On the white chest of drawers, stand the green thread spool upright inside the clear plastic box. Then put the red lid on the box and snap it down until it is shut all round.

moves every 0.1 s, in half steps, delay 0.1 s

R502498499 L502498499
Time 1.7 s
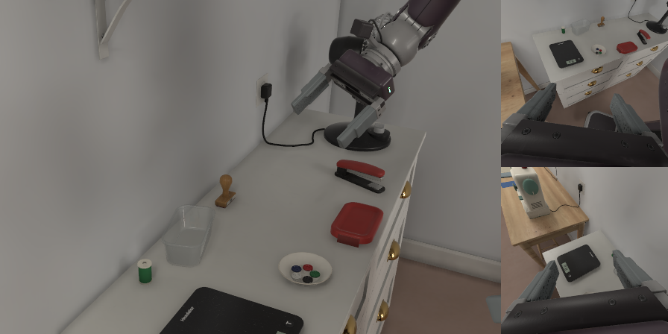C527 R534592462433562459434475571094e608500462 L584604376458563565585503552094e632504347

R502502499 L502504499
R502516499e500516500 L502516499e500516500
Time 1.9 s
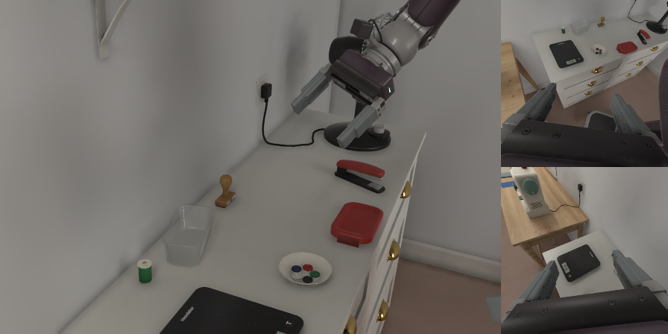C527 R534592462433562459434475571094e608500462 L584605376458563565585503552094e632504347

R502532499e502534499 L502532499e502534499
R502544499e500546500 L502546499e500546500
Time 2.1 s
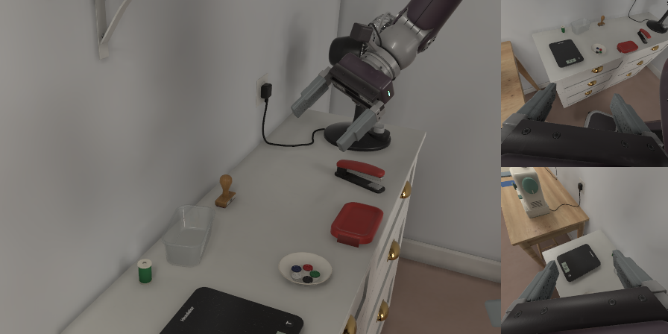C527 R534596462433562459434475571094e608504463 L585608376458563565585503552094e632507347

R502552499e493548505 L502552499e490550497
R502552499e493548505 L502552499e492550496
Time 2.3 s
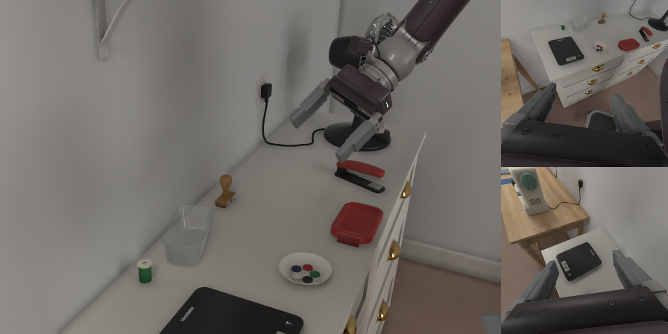C527 R534601462433562459434475571094e607509463 L585614376458563565585503552094e631513347

R502544499e498546501 L502546499e497546499
R502542499e502544499 L502542499e502544499
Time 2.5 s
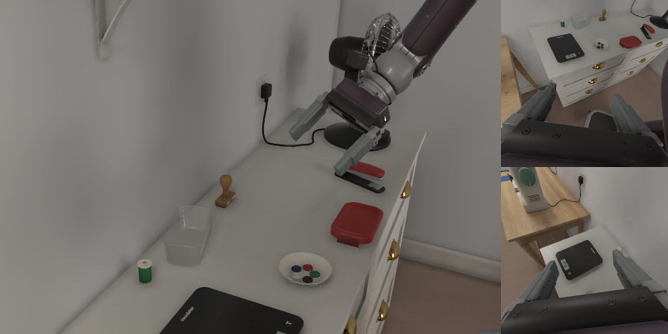C527 R534607462433562459434475571094e607514463 L584620376458563565585503552094e630518347

R502542499e500544500 L502542499e503544501
R502540499e502544499 L502542499e503544501
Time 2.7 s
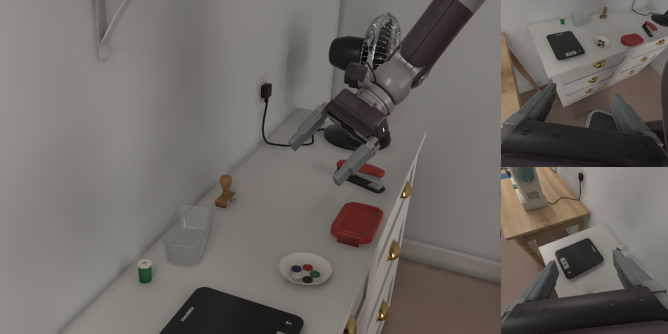C527 R534611462433562459434475571094e607518463 L585624376458563565585503552094e631522347

R502536499e505542496 L502536499e507540502
R502524499e510534492 L502524499e513530506
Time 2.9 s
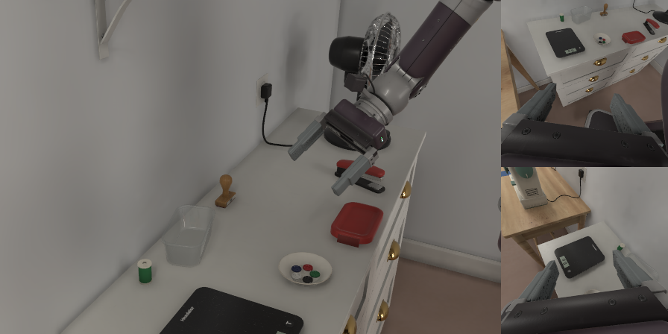C527 R534615462433562459434475571094e607523463 L584628376458563565585503552094e631527347

R502510499 L502510499
hold
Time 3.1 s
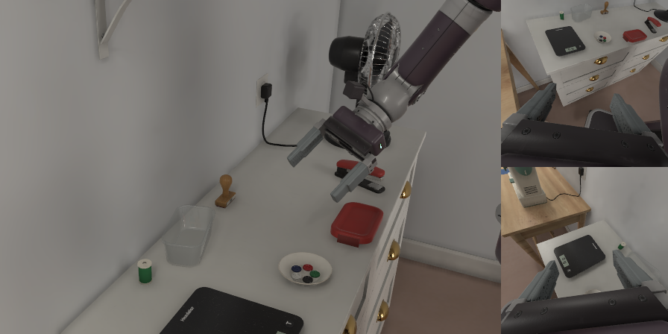C527 R534617462433562459434475571094e608525462 L585629376458563565585503552094e633529348

hold
hold
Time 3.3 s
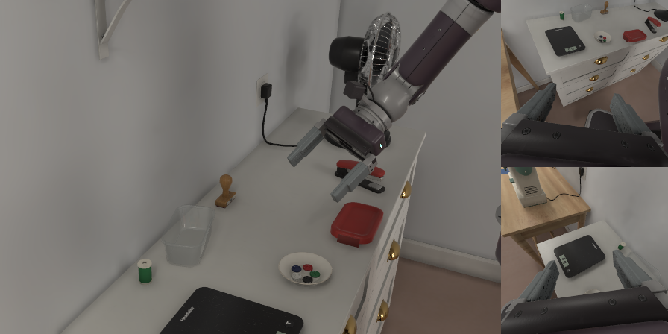C527 R534616462433562459434475571094e608525462 L585629376458563565585503552094e632529348

hold
R480514505499506496466
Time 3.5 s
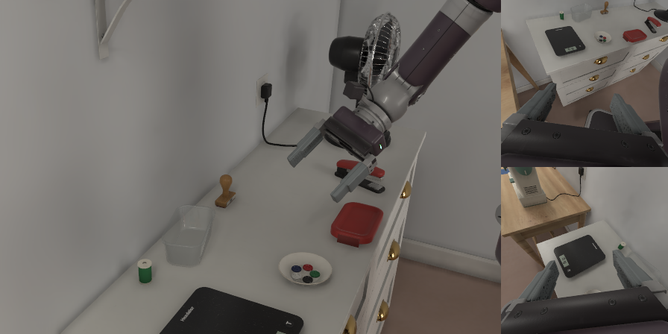C527 R534617462433562460435475572092e608525462 L584629376458563565585503552094e632529348

R457530511497514492500
R434544517497522491500
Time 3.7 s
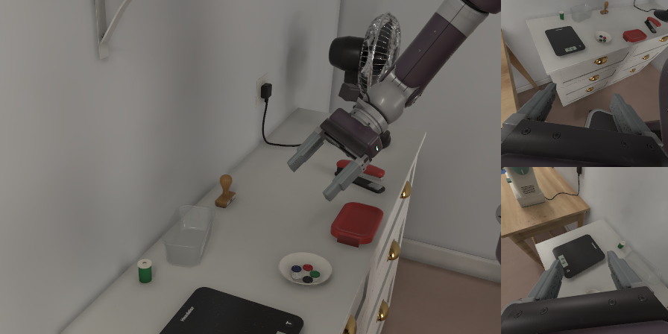C527 R530620463433563462437478574060e604527464 L585629376458563565585503552094e632529348

R422550519496526489500
R416556521495528487500
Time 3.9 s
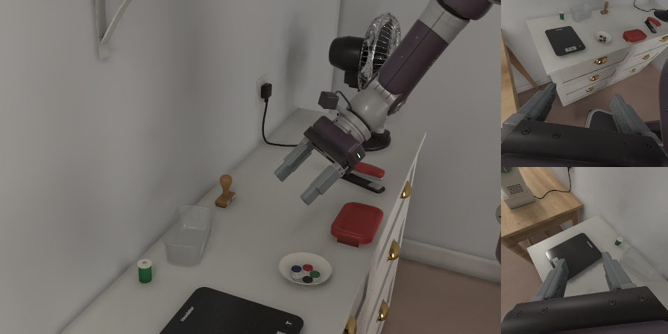C527 R522625465432566467443482580060e597530466 L585629376458563565585503552094e632529348

R415556523495530487500
R415558523495532487500
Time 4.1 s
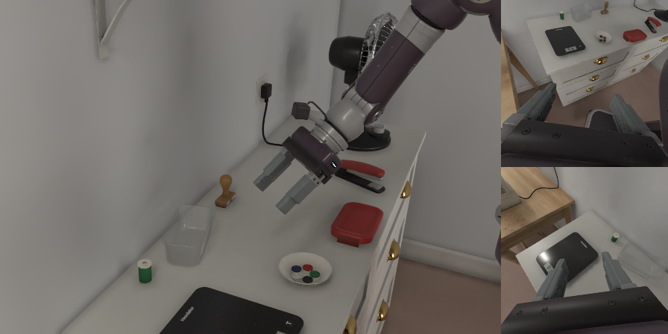C527 R512632467433569472450486586060e588535467 L584629376458563565585503552094e632529348

R414558521495532487500
R414558521497532486500
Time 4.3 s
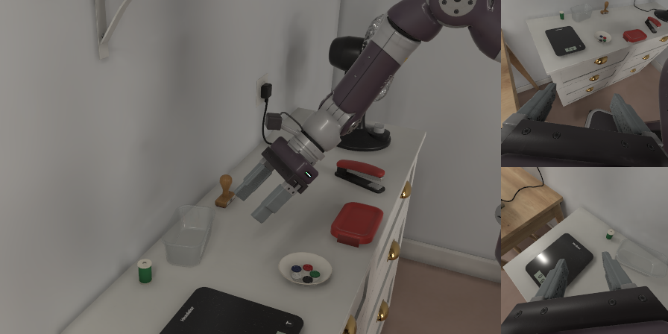C527 R503638469434572478459490591060e580540467 L584629376458563565585503552094e632529348

R412556522498530488500
R415556523496530489500
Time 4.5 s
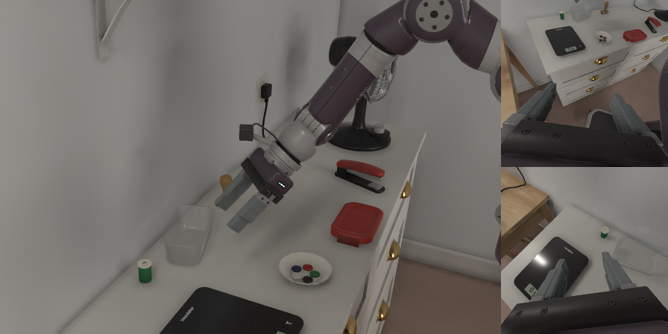C527 R494645471436575484469493595060e573546467 L584629376458563565585503552094e632529348

R419554522496530489500
R424550520496528489500
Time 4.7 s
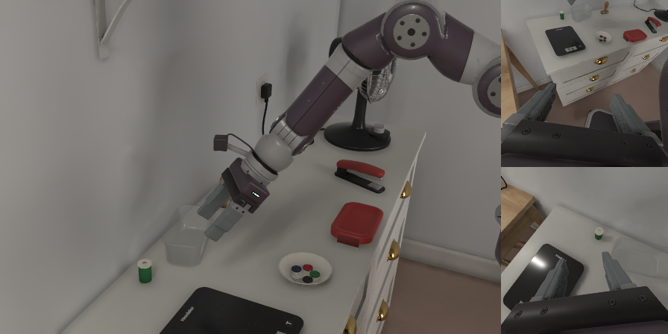C527 R485651473439578489478496598060e566553467 L584629376458563565585503552094e632529348

R430544518496526489500
R438538515499522490500
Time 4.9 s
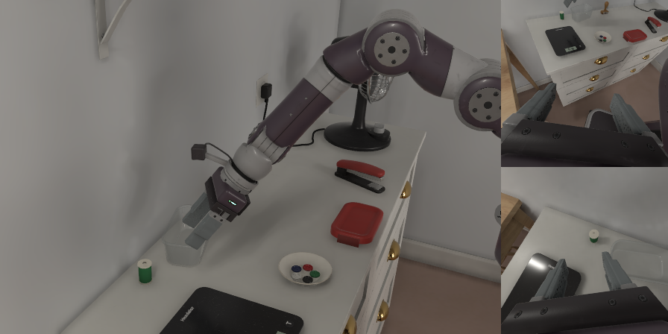C527 R478657475442581493487499599060e560560467 L584629376458563565585503552094e632529348

R445530513500520494500
R457524511499516496500
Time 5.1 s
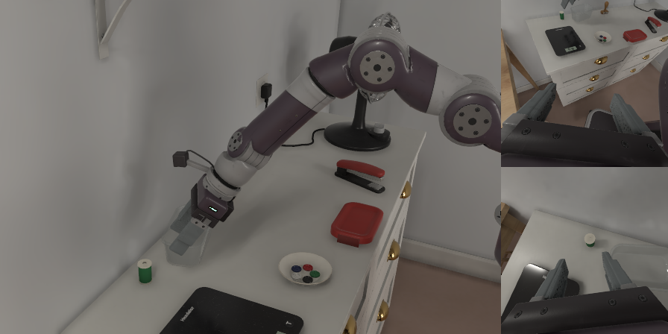C527 R471661477444583497495500600060e556567466 L584629376458563565585503552094e632529348

R469518509499512496500
R483508506
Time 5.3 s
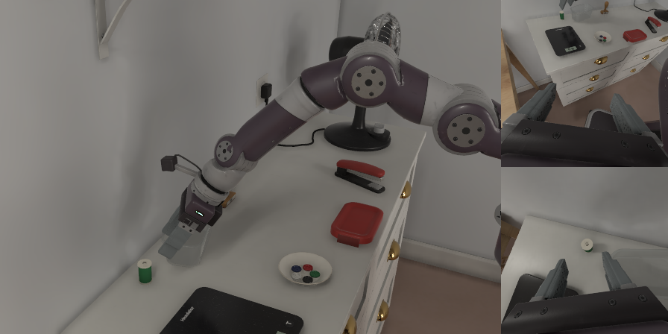C527 R468663478446584499499501600060e554572466 L584629376458563565585503552094e632529348

R494500502
R502496499501502502500
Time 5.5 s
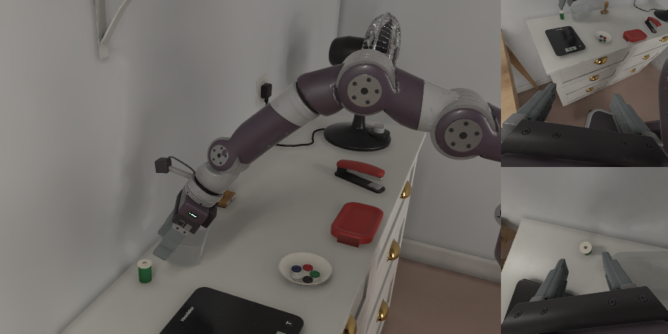C527 R467664478446584499499501600060e554573466 L584629376458563565585503552094e632529348

hold
R502498499
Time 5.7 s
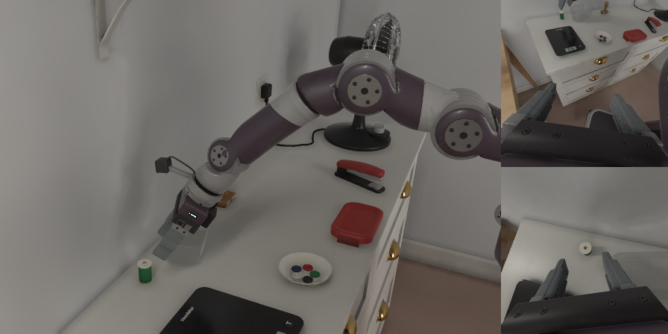C527 R467663478445584499500500600060e554572466 L584629376458563565585503552094e632529348

hold
hold
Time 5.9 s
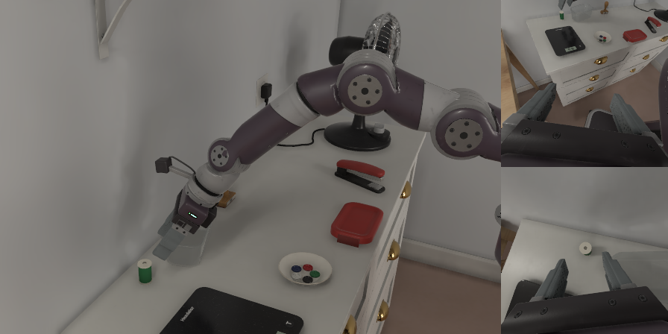C527 R467664478445584500500500600060e554573466 L584629376458563565585503552094e632529348

hold
hold
R506494498
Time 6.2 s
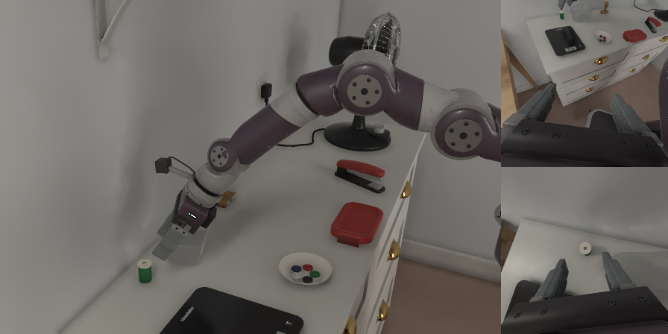C527 R467664478445584500500500600060e554573466 L584629376458563565585503552094e632529348

hold
hold
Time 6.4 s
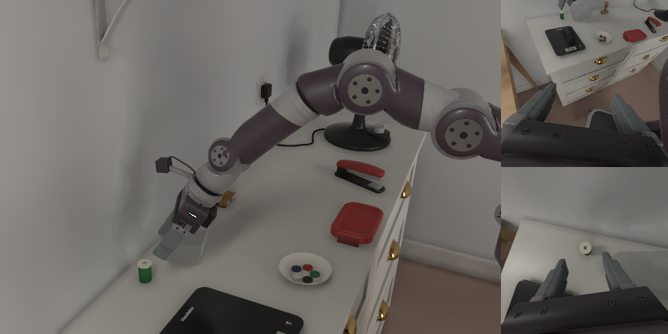C527 R468663478445584500500500600060e554572466 L584629376458563565585503552094e632529348

R504496499
hold
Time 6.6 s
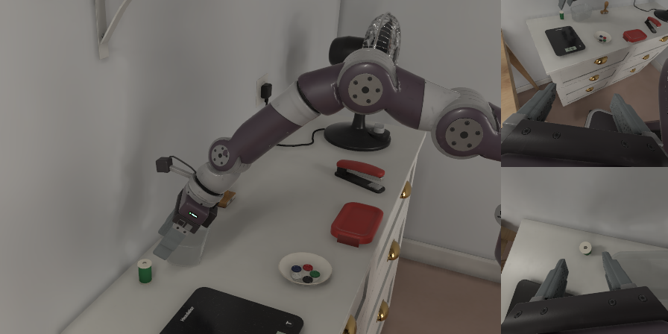C527 R468663478445584500500500600060e554572466 L584629376458563565585503552094e632529348

hold
R491514499501500502483
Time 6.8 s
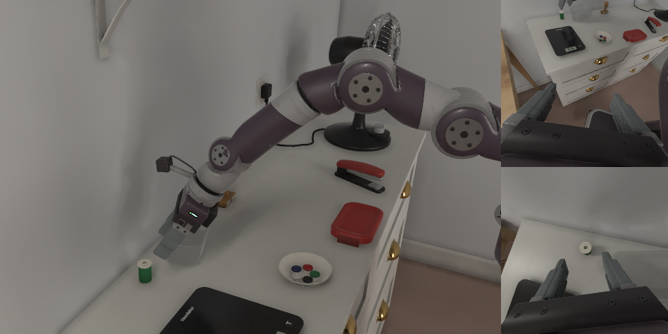C527 R468663478445584500500500600059e554572466 L584629376458563565585503552094e632529348

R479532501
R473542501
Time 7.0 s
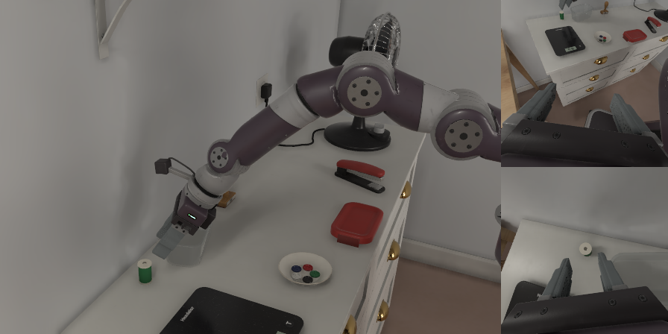C527 R466667478445583500500500600043e552577466 L585629376458563565585503552094e632529348

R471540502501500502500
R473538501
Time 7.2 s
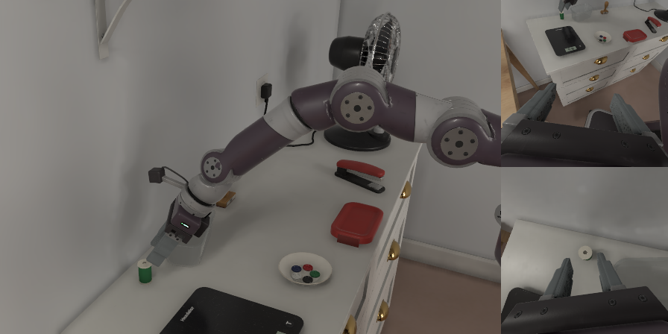C527 R461673478445583500500500600043e551583466 L584629376458563565585503552094e632529348

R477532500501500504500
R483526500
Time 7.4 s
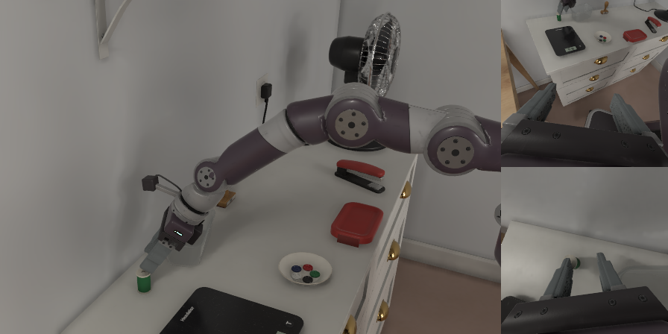C527 R459674478444583500500500600043e550589466 L585629376458563565585503552094e632529348

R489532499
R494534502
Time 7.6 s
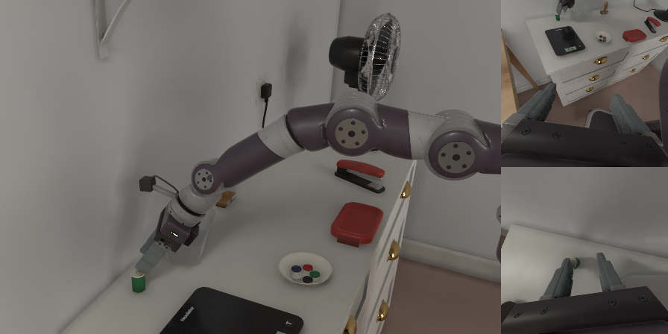C527 R458674478442582499500500600043e550592466 L585629376458563565585503552094e632529347

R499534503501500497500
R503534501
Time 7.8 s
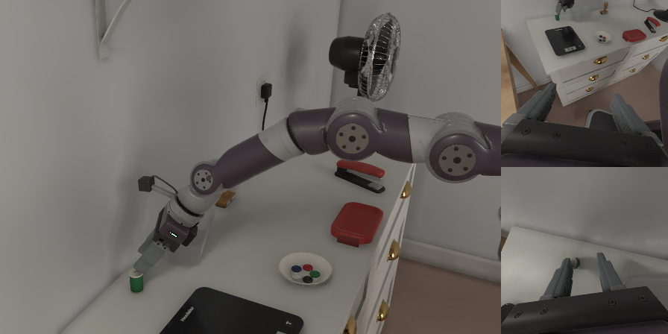C527 R457674478442581499499501600043e550593466 L585629376458563565585503552094e632529347

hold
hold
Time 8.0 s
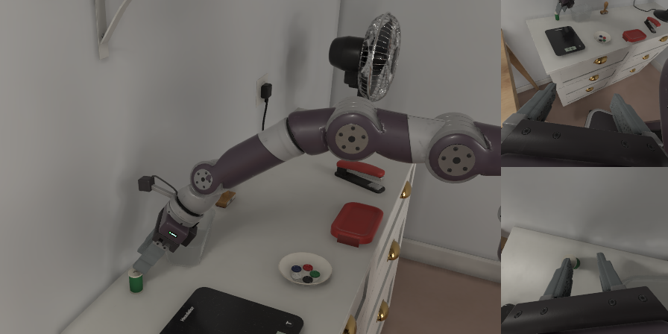C527 R457674478441581499499501600043e550593466 L585629376458563565585503552094e632529347

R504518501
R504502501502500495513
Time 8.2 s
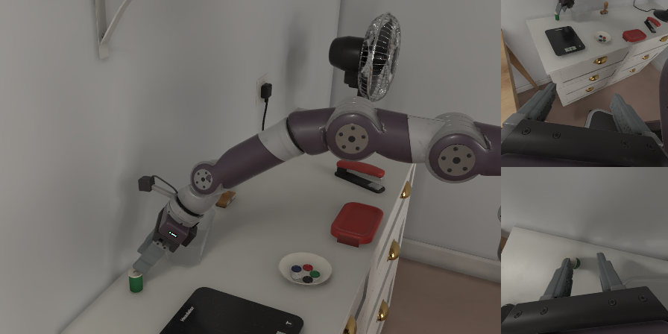C527 R457674478442581499499501600043e550593466 L585629376458563565585503552094e632529347

R506480500
R503458497
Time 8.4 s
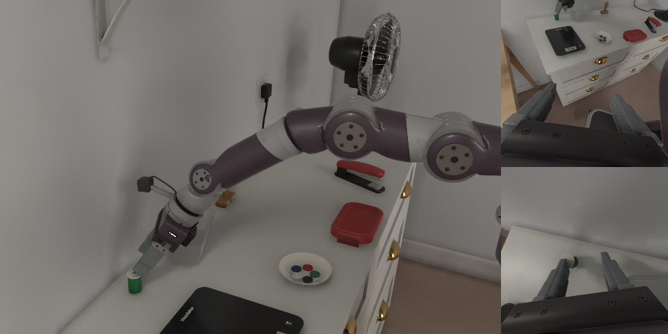C527 R457672478443582499499501600056e550591466 L584630376458563565585502552094e632529348

R505458483503498501500
R507474470501494504500
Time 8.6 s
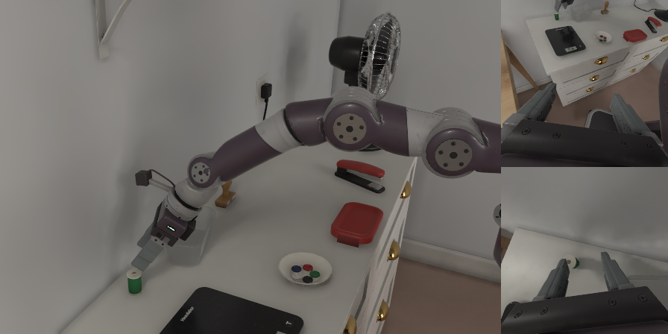C527 R457668476443582499498500600056e550586465 L584629376458563565585503552094e632529348

R503490465501494504500
R500500470501494502500
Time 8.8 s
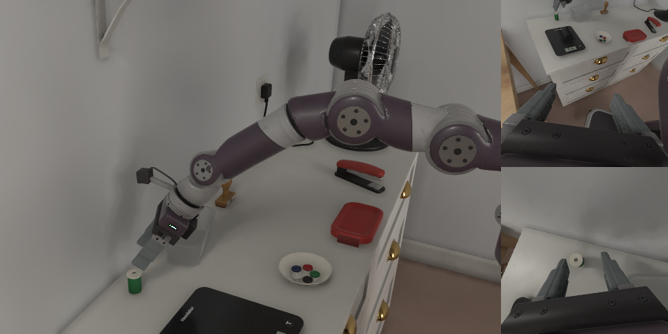C527 R457668472442581498496500600056e550584464 L585629376458563565585503552094e633529348

R502502482
hold
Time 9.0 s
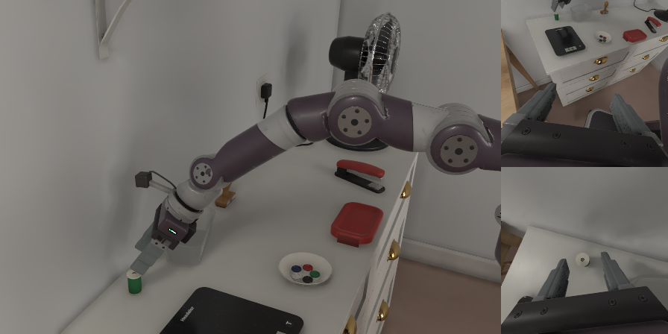C527 R457668471442581497495500600056e550584463 L584629376458563565585503552094e632529348

hold
hold
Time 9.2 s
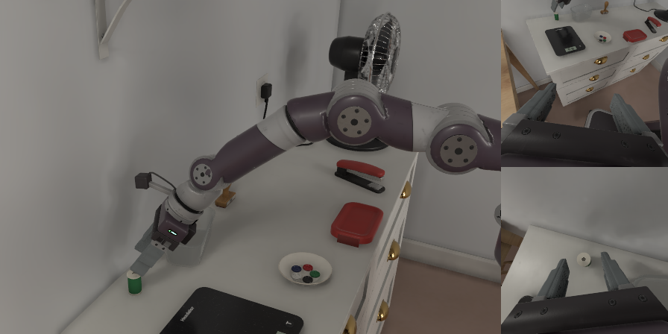C527 R458668471442581497495500600056e550584463 L584629376458563565585503552094e632529348

R497514497501500502500
R490532495
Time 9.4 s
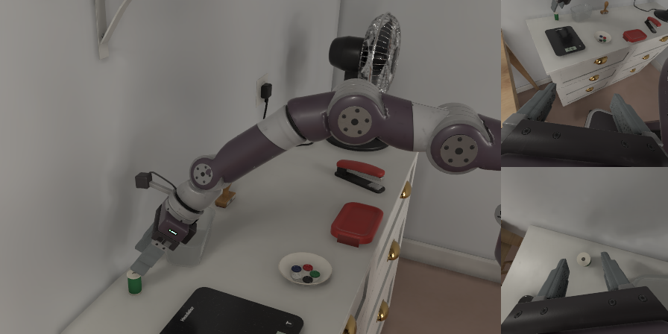C527 R457670471441581497495500600056e550585463 L585629376458563565585503552094e632529348

R487538494499500503500
R487534494
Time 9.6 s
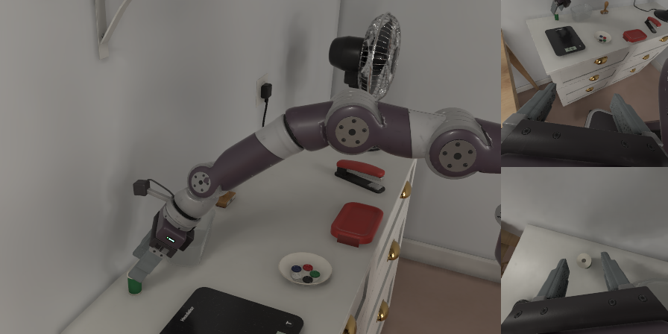C527 R455675470441581497495500600056e549591463 L584629376458563565585503552094e632529348

R492528494
R496520495501500502500
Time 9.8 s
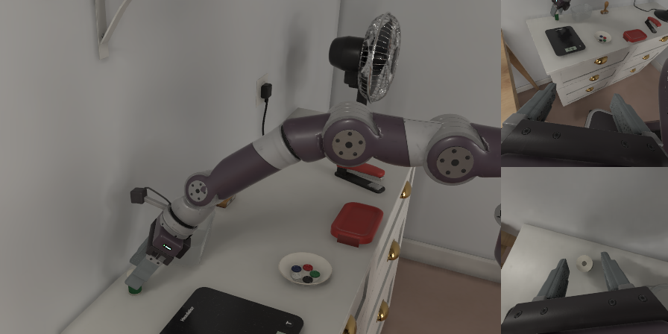C527 R454677470441581497495500600056e549596462 L584629376458563565585503552094e632529348

R499508498
R502502499501500502500
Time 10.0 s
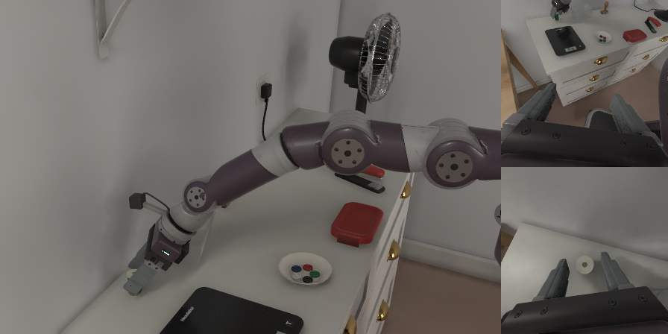C527 R454679469440580497495500600056e549598462 L584629376458563565585503552094e632529348

hold
hold
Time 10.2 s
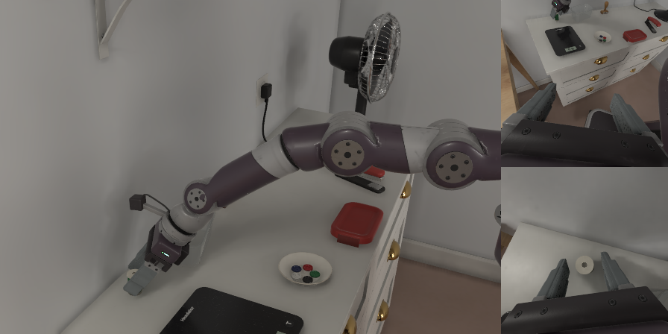C527 R454679470440580497495500600056e549598462 L584629376458563565585503552094e632529348

R502496499500500500466
hold
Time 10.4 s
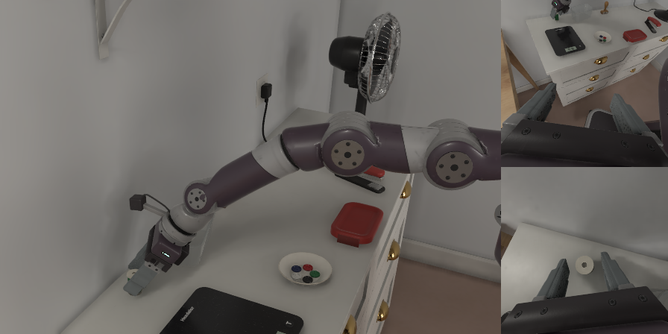C527 R454679470440580497495500600042e549598462 L584629376458563565585503552094e632529348

hold
R504498499500500500494
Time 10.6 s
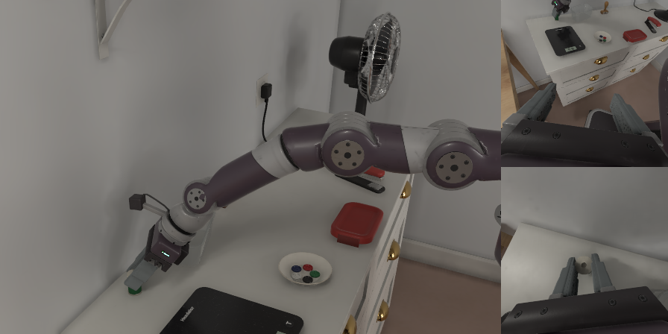C527 R454679470440580497495500600026e549598462 L584629376458563565585503552094e632529348

R504494499
R506472504
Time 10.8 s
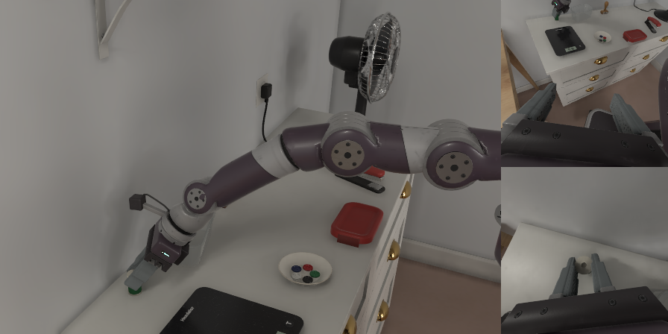C527 R454679470440580497495500600026e549598462 L584629376458563565585503552094e632529348

R510444511
R519422519
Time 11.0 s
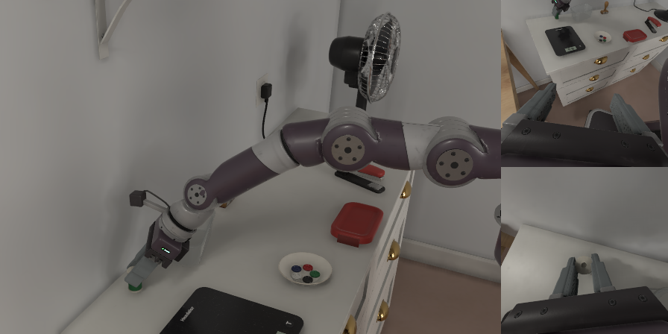C527 R455672471440580497495500600026e549592463 L584629376458563565585503552094e632529348

R528414531500500500500
R541422551500502500500
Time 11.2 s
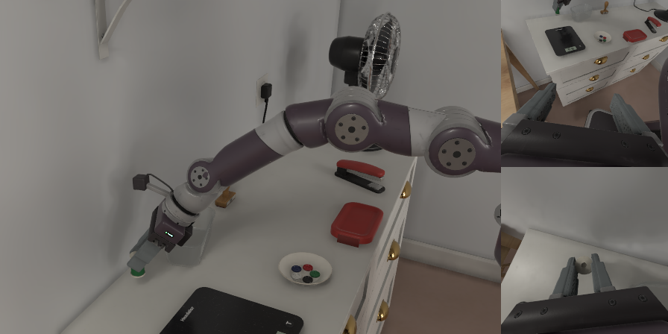C527 R457663475439579497495500600026e551582464 L584629376458563565585503552094e632529348

R553442566500504500500
R561468578499506498500
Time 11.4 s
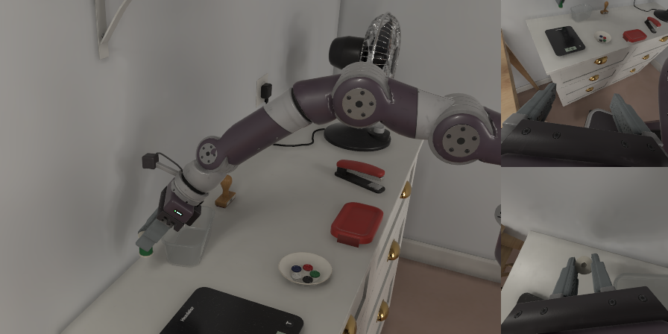C527 R463657483439579498497500600026e554574468 L584629376458563565585503552094e632529348

R565488583499508498500
R562500580500508500500
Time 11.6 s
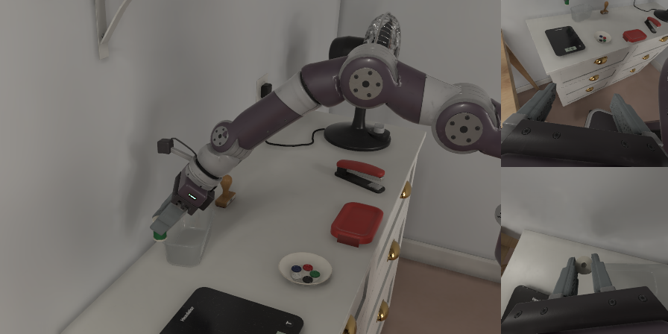C527 R468657489440580499499500600026e557569473 L584629376458563565585503552094e632529348

R557502573500508500500
R549502563
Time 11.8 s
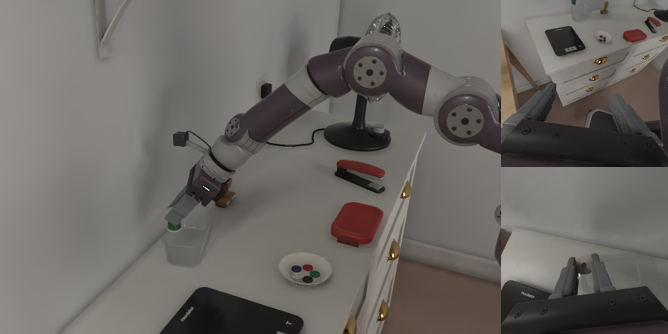C527 R474657499439580501502501600026e559567477 L584629376458563565585503552094e632529348

R544502555502506499500
R536502543
